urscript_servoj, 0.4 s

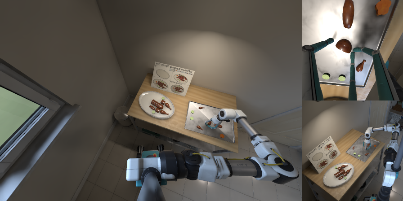R joints 50 102 -72 98 -85 67 37, 324 -577 27, 0 0 -100, -75 66 0, 50, tips 0 -76 199, 8 4 200, -7 4 200. Torso joints 379. Base. Camera 59 -15 1037, 49 -1 -87, -4 -100 -1
servoj([0.8762, 1.7867, -1.2566, 1.7168, -1.4821, 1.1638, 0.6528])
rq_move(183)
set_thumb([0.000, -0.076, 0.199])
set_index([0.008, 0.004, 0.200])
set_middle([-0.007, 0.004, 0.200])
set_torso([0.379])
set_base([0.000, 0.000, 0.0000])

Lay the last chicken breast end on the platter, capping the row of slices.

servoj([0.8683, 1.7806, -1.2669, 1.7128, -1.4860, 1.1445, 0.6542])
set_base([0.000, 0.000, 0.0001])
